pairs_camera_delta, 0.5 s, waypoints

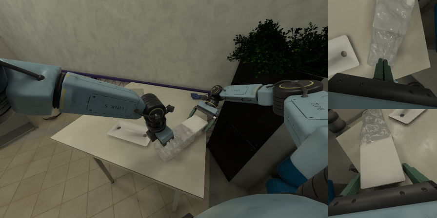R 191 85 624, -55 83 7, -63 -46 63, 110. L -2 145 470, 17 71 69, 63 46 -63, 2. Camera 479, 0 -80 -60

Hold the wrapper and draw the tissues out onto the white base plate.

R: position x=-30 y=+19 z=-17 rotation rx=+19.6 ry=+14.3 rz=-18.7 | L: position x=+0 y=+0 z=+0 grip=+1
